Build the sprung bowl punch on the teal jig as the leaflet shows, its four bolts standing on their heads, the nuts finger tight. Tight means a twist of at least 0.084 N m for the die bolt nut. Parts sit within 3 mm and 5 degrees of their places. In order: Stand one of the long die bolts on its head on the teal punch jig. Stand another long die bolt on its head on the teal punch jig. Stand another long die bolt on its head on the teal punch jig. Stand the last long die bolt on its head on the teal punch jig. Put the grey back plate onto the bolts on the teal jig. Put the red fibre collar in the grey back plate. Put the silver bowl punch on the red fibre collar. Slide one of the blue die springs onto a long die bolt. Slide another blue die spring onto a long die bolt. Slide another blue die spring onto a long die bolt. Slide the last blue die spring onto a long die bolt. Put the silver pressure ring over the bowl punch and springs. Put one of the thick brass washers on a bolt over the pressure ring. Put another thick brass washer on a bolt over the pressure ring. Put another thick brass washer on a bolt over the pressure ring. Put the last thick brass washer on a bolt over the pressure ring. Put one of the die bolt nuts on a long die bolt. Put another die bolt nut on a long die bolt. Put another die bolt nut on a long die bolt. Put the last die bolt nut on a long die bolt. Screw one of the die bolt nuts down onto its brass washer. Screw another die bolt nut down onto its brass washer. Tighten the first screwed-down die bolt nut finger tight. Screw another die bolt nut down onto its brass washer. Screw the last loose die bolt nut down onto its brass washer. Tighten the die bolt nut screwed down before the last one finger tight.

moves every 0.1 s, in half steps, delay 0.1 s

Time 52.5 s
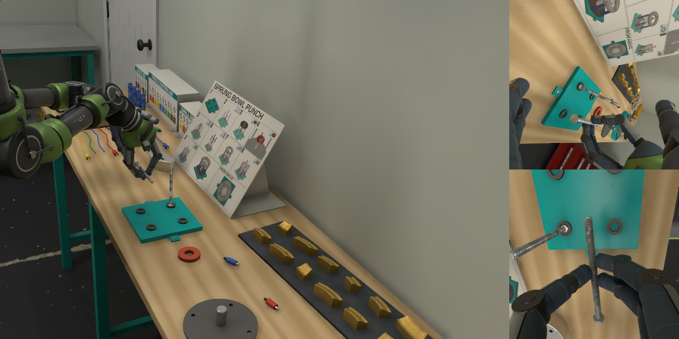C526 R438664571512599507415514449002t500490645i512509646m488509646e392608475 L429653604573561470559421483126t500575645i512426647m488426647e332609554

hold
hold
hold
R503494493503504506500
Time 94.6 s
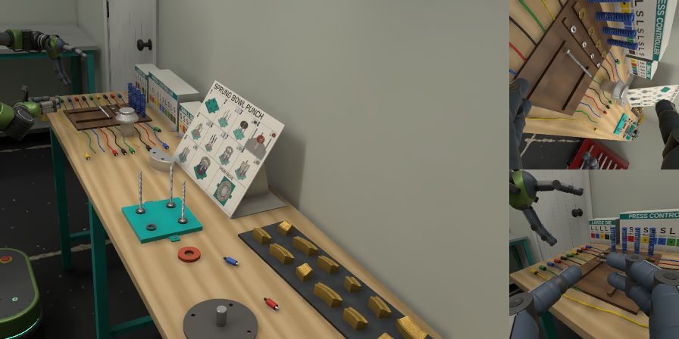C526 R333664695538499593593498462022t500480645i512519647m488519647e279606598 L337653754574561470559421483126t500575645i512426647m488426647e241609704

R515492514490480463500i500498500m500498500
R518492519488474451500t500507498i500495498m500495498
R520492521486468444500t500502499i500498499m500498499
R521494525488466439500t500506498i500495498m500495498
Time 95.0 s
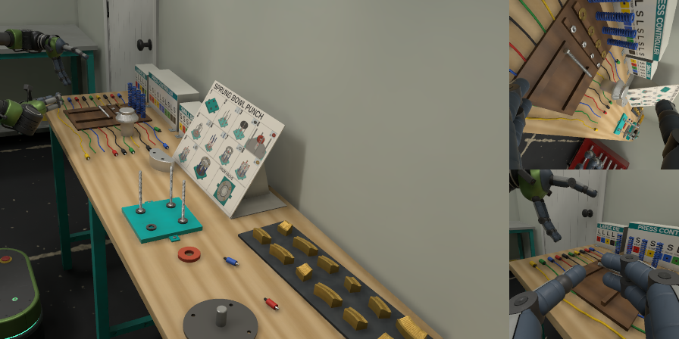C526 R335663697526497597593475474012t500485644i512514646m488514646e282607602 L337653754574561470559421483126t500575645i512426647m488426647e241609704

R521496525489464437500t500499501i500500501m500500501
R521496525489462437500t500503500i500498500m500498500
R522496525491462437500t500497502i500502502m500503502
R522496525491460437500i500502501m500502501
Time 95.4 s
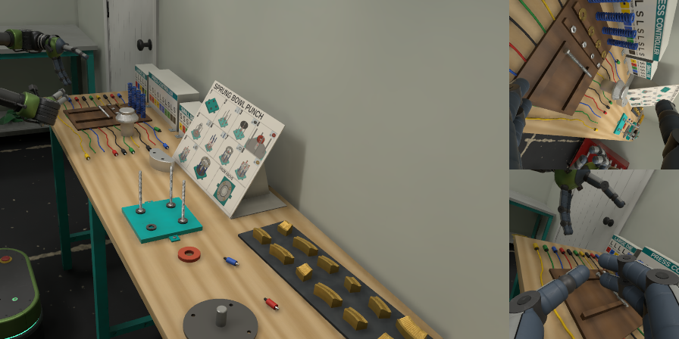C526 R339662702503498600580441496009t500487644i512513646m488513646e289608607 L337653754574561470559421483126t500575645i512426647m488426647e241609704

R521496525493460436500t500497501
R521496525493460438500
R521498525494458440500
R521498527494458440500
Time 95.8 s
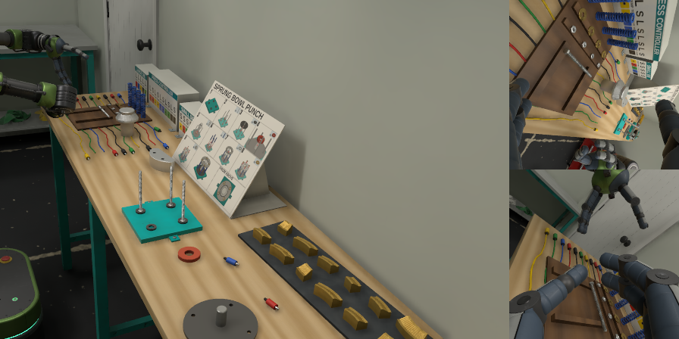C526 R342662706480505598552416515013t500484646i512515647m488514647e297609612 L337653754573561470559421483126t500575645i512426647m488426647e241609704

R521500527496456440500
R521500527496456440500
R519500527496456440500
R519500525496456440500
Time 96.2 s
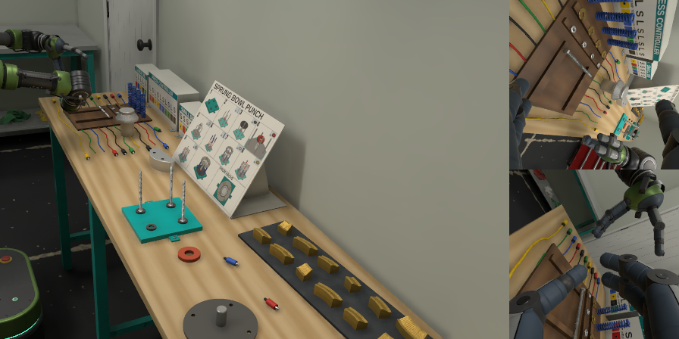C526 R345663711460519590514405526014t500484646i512515647m488515647e305609617 L337653754573561470559421483126t500575645i512426647m488426647e241609704

R516502524496456444500
R513500516497470462500
R506500509499484480500
hold
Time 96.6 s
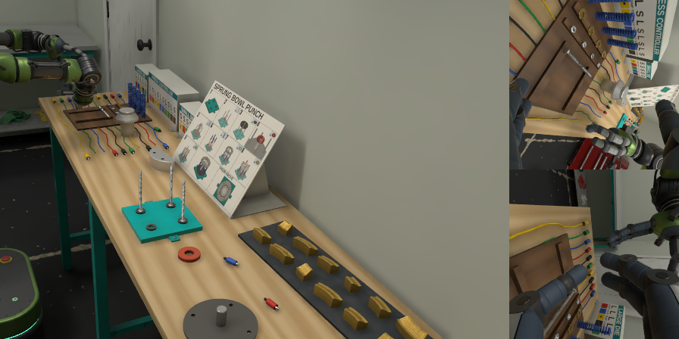C526 R348663714448534579480406527014t500484646i512515647m488515647e309608621 L337653754574561470559421483126t500575645i512426647m488426647e241609704

hold
R500498498
hold
R503500504498492490500
R508500513497478472500
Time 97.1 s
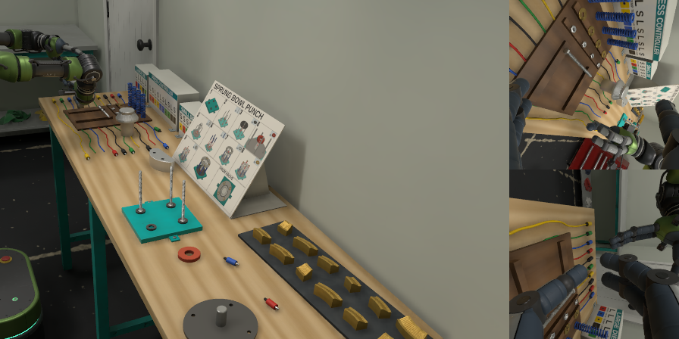C526 R348663714448535578478406527014t500484646i512515647m488515647e309608622 L337653754574561470559421483126t500575645i512426647m488426647e241609704

R514502522496462454500
R517504526495454446500
R517506528494452444500
R517506528492452444500
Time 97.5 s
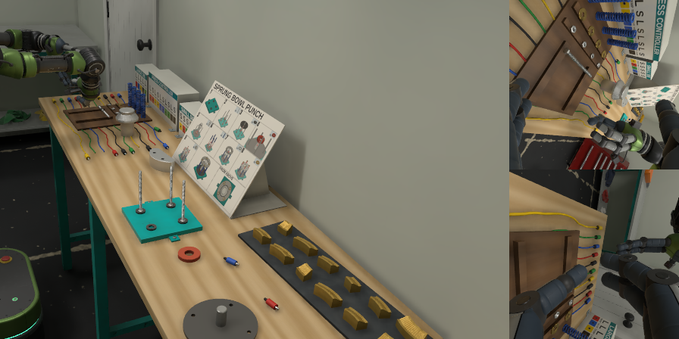C526 R351665718443550565450416522014t500484646i512515647m488515647e312607627 L337653754574561470559421483126t500575645i512426647m488426647e241609704

R517506528492452443500
R515506526492452443500
R515508526492454443500
R515510526490454443500
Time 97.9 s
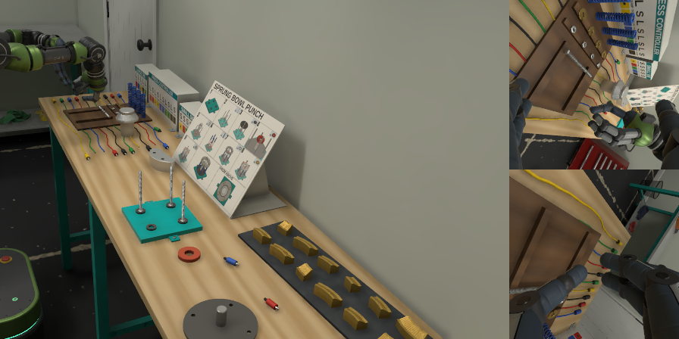C526 R354666722448572546422438506014t500484646i512515647m488515647e314606632 L337653754574561470559421483126t500575645i512426647m488426647e241609704

R515510528488454443500
R515510528488454443500
R513512526486454444500
R513514526486454444500
